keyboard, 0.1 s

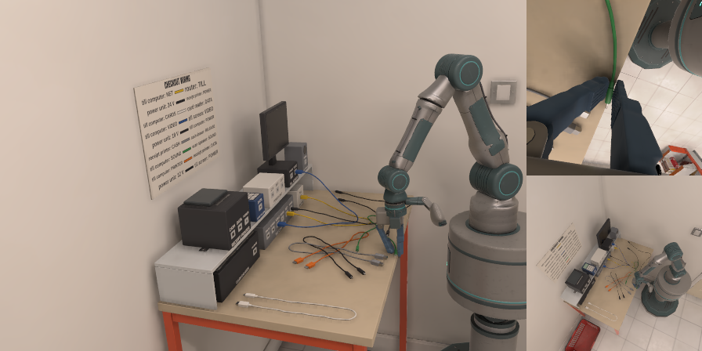R 377 768 1453, 6 100 -2, 95 -6 -30, 11. Base. Camera 1594, -2 31 95, 100 8 0

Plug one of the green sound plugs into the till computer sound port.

> a1 x11
